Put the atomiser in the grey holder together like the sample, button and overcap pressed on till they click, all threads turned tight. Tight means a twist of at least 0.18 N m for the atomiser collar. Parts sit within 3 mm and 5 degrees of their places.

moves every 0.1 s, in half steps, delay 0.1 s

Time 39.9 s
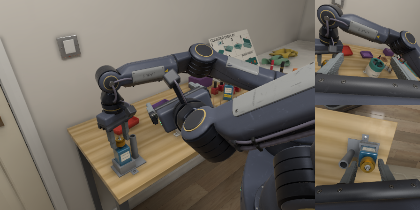C528 R462612399500600500444500417048e534554429 L505559376479516597592470525110e572503288

R502498500500416500495
R502500500500438500500
R504498502500460500476
R504498502500482500500
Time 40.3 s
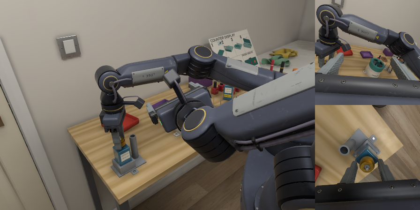C528 R461612399500600500499500400042e534555429 L505559376479516597592470525110e572503288

hold
hold
hold
hold
R502498500500532500500
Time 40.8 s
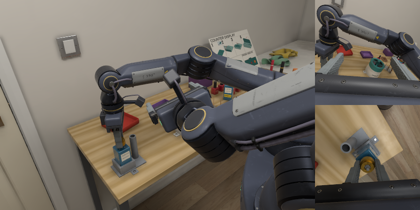C528 R461613399501600500507500400033e534555429 L505559376479516597592470525110e572503288

R502498500500566500500
R502498500500598500500
R504498500500614500500
R504498500500622500500
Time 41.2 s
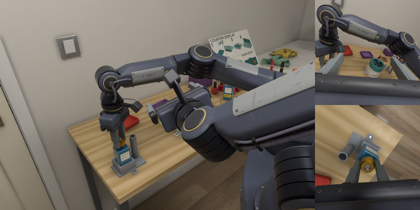C528 R461613399500600500457500410033e534555429 L505559376479516597592470525110e572503288

R504498500500622500500e502486492
R502498498500626500500
R502498498500624500500
R502498500500626498500
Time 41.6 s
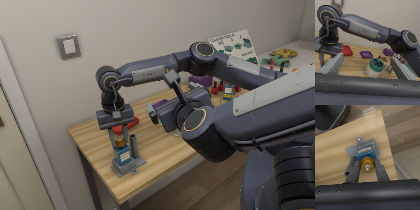C528 R461613399500600500403500474033e535552428 L505559376479516597592470525110e572504288

R502498500500626498500
R504498500500624500500
R504498500500626500500
R504498500500626500500
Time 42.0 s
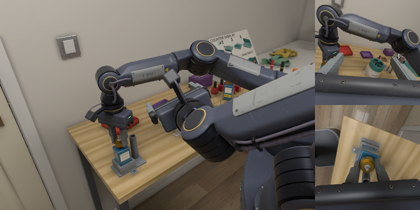C528 R461613399500600500419500559033e535551427 L505559376479516597592470525110e572504288

R504498500500624498500
R504498498500624500500e501486486
R502498498500622500500
R502498500500626500500
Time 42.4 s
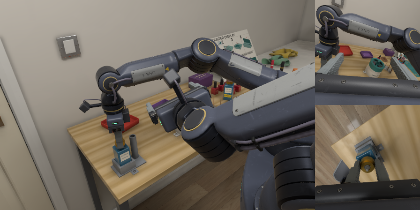C528 R461613399500600501503499600033e535548424 L505559376479516597592470525110e572504288

R502498500498628500500
R502498500498624500500
R502498500500624500500
R502498500500622500500
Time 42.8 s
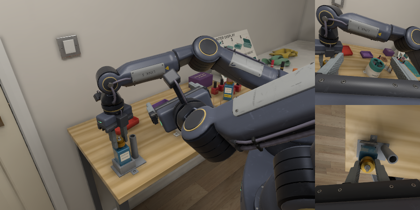C528 R461613399500600500579500561033e536547422 L505559376479516597592470525110e572504288

R502498500500626500500
R504498500500624500500
R504498500500624500500
R504498500500626500500
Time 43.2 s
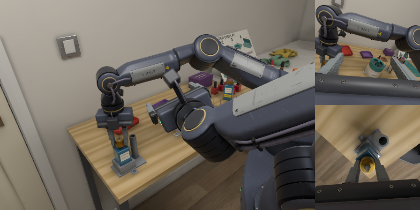C528 R461613399500600500599500488033e536545421 L505559376479516597592470525110e572504288

R504498500500622500500
R504498500500610500500
R504498500498588500510
R504498500498550498500
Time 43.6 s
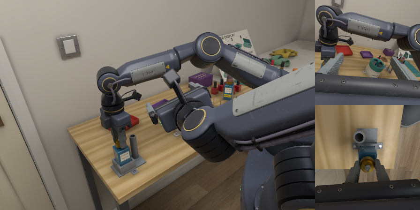C528 R461613399499600501560501420033e537543419 L505559376479516597592470525110e572504288

hold
hold
R502498502500496500500
R502498502500470500500
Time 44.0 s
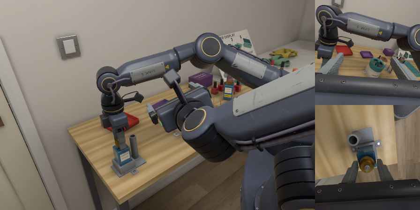C528 R461613399500600500547500412043e537543418 L505559376479516597592470525110e572504288

R502498502500440500500
R502500502500412502500
R502498500500394502500
R504498500500386500500
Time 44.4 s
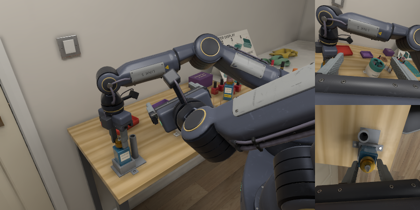C528 R461613399500600500582500443043e536544420 L505559376479516597592470525110e572504288

R504498500500382500500
R502498500500384500500
R502498500500382500500
R502498500500380500500
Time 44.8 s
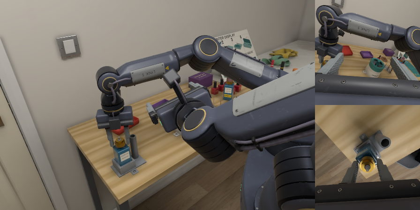C528 R461613399500600500598500522043e536546422 L505559376479516597592470525110e572504288

R502500502500384502500
R502498500498384502500
R504498500500384500500e498506506
R504498500500382500500
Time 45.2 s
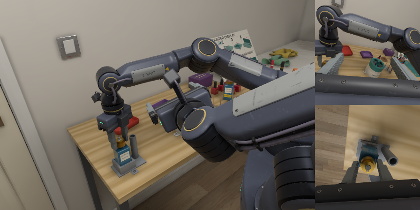C528 R461613399500600500540500592043e535549425 L505559376479516597592470525110e572503288

R502498500500384500500
R502500502500384500500
R502500500500384502500
R504498500500382502500
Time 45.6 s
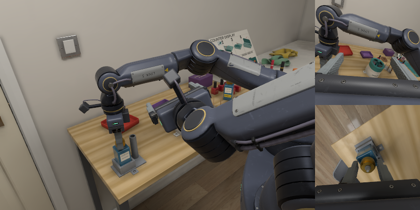C528 R461613399500600500470500596043e535550426 L505559376479516597592470525110e572503288

R504498500500380500500
R504498500500384500500
R502498500500382500500
R502498502500384500500
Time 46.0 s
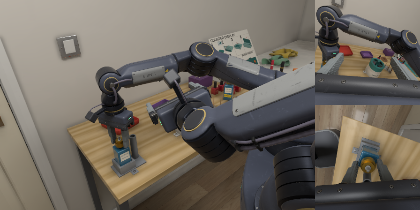C528 R462613399500600500409500542043e534552428 L505559376479516597592470525110e572503288

R502500500500382500500e498506500
R502500502500382500500
R502498500500382500500
R504498500500384500500
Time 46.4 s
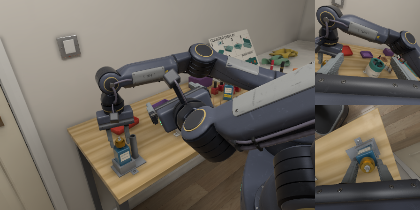C528 R461613399500600500408500461043e534554429 L505559376479516597592470525110e572503288

R504498502500382500500
R502498502500384500500
R502498500500384500500
R502498500500398500500
